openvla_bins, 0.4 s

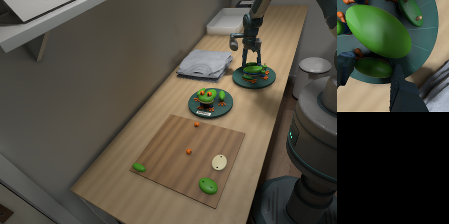R 441 -273 1228, 10 73 68, -99 -2 17, 64. Base. Camera 748, -18 -73 -66

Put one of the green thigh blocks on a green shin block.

128 128 128 128 128 128 225 128 128 128
